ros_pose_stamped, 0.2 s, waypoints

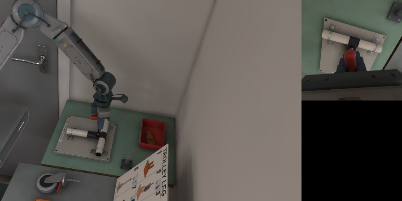R 495 180 104, 0 0 -100, 39 -92 0, 17. Base. Camera 622 -705 1041, 5 76 -65, 98 10 19
pose: {position: {x: 0.4948, y: 0.1796, z: 0.1035}, orientation: {x: 0.980, y: 0.199, z: 0.001, w: 0.000}}
gripper: {position: 0.0172}
base: {forward: 0.0000, left: 0.0000, turn_left: 0.000}

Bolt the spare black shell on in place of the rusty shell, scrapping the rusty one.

pose: {position: {x: 0.4926, y: 0.1814, z: 0.1095}, orientation: {x: 0.864, y: 0.503, z: -0.004, w: 0.002}}
gripper: {position: 0.0004}
base: {forward: 0.0003, left: 0.0000, turn_left: 0.000}
